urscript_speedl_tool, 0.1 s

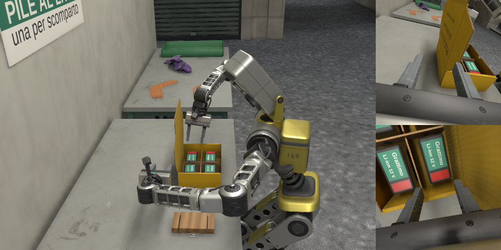R 3 818 1564, -17 98 -11, -98 -17 7, 53. L -125 775 1259, 17 14 98, 98 0 -17, 52. Base. Camera 933, -2 43 90, 100 4 0

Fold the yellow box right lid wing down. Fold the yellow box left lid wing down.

speedl(in_tool([-0.159, -0.027, -0.103, 0.22, 1.22, 0.08]), a=5) # right
rq_move(134) # right
speedl(in_tool([0.000, 0.000, 0.000, 0.00, 0.00, 0.00]), a=5) # left
rq_move(135) # left
set_base([0.000, 0.000, 0.00])
